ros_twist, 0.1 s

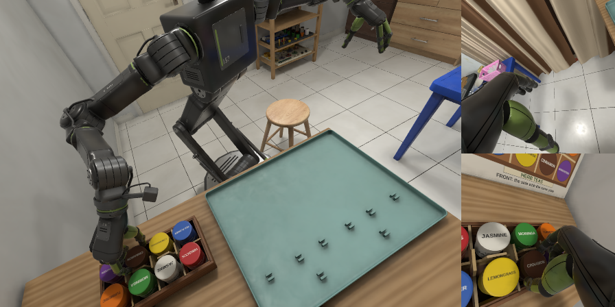R 256 -641 69, 1 1 -100, 40 -91 0, 30, tips 16 16 124, 15 77 125, 6 45 62, -10 43 56, -22 41 51. L 436 279 210, 0 0 -100, -100 0 0, 96, tips 15 12 123, 21 -106 124, 4 -106 125, -13 -107 122, -28 -104 102. Base. Camera 607 -566 570, -52 45 -73, 77 62 -17

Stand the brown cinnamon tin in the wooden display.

right_twist: {linear: {x: -0.001, y: 0.005, z: 0.001}, angular: {x: 0.00, y: 0.00, z: 0.00}}
right_gripper: {position: 0.015}
right_thumb: {thumb_x: -0.004, thumb_y: -0.017, thumb_z: 0.001}
right_index: {index_x: 0.000, index_y: 0.000, index_z: 0.000}
right_middle: {middle_x: 0.000, middle_y: 0.000, middle_z: 0.011}
right_ring: {ring_x: 0.000, ring_y: 0.000, ring_z: 0.000}
right_little: {little_x: 0.000, little_y: 0.000, little_z: 0.000}
left_twist: {linear: {x: -0.001, y: 0.007, z: -0.001}, angular: {x: 0.00, y: 0.00, z: 0.00}}
left_gripper: {position: 0.096}
left_thumb: {thumb_x: 0.000, thumb_y: 0.000, thumb_z: 0.000}
left_index: {index_x: 0.000, index_y: 0.000, index_z: 0.000}
left_middle: {middle_x: 0.000, middle_y: 0.000, middle_z: 0.000}
left_ring: {ring_x: 0.000, ring_y: 0.000, ring_z: 0.000}
left_little: {little_x: 0.000, little_y: 0.000, little_z: 0.000}
cmd_vel: {linear: {x: 0.000, y: 0.000}, angular: {z: 0.00}}
